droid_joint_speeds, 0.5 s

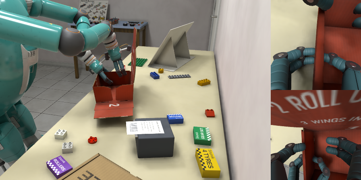R joints 83 20 -68 80 55 -78 168, 534 79 85, 35 13 -93, 1 -99 -14, 43, tips 0 -30 129, 12 29 131, -12 29 131. L joints 73 49 -92 119 -164 71 20, 479 106 21, 67 -9 -74, 0 -99 12, 4, tips 0 13 128, 12 -8 129, -12 -9 130. Torso joints 472. Base. Camera 505 -1075 498, 7 91 -40, 100 -7 1

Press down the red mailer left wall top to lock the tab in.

[0.00, 0.00, 0.00, 0.00, 0.00, 0.00, 0.00, 0.66, 0.000, 0.000, 0.000, 0.000, 0.000, 0.000, 0.000, 0.000, 0.000, 0.07, -0.10, -0.04, -0.05, 0.10, 0.16, -0.07, 1.00, 0.000, -0.003, -0.002, 0.000, 0.002, -0.001, 0.000, 0.002, -0.001, 0.001, 0.000, 0.000, 0.000]
